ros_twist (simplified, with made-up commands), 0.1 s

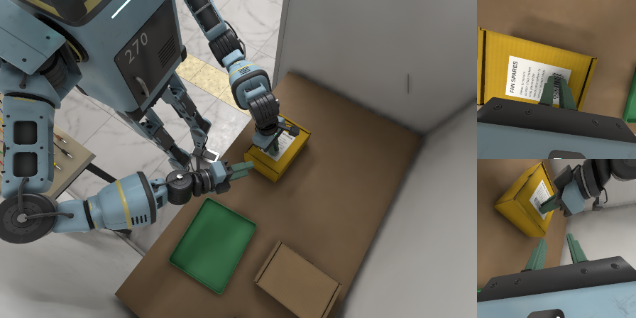R 484 -171 167, 58 72 -37, 23 29 93, 40. L 522 -41 88, 27 -5 -96, -18 -98 0, 12. Base. Camera 608 -405 876, -21 33 -92, 89 46 -4

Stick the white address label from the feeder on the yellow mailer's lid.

right_twist: {linear: {x: 0.000, y: 0.000, z: 0.000}, angular: {x: 0.00, y: 0.00, z: 0.00}}
right_gripper: {position: 0.040}
left_twist: {linear: {x: 0.000, y: 0.000, z: 0.100}, angular: {x: 0.00, y: 0.00, z: 0.00}}
left_gripper: {position: 0.012}
cmd_vel: {linear: {x: 0.000, y: 0.000}, angular: {z: 0.00}}
